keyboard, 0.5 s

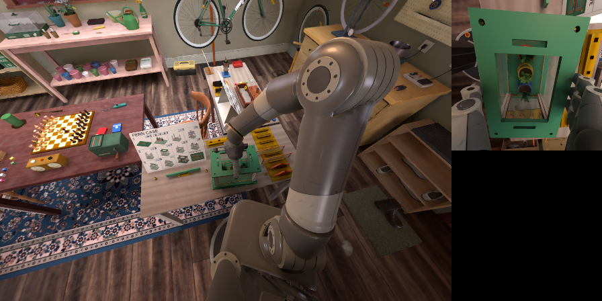R 42 749 397, 0 100 4, -13 -4 99, 152, tips 0 -97 173, 30 95 176, 0 95 175, -30 94 175. Base. Head 16 58. Camera 946, 0 85 52, 100 0 0

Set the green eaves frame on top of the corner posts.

> f12
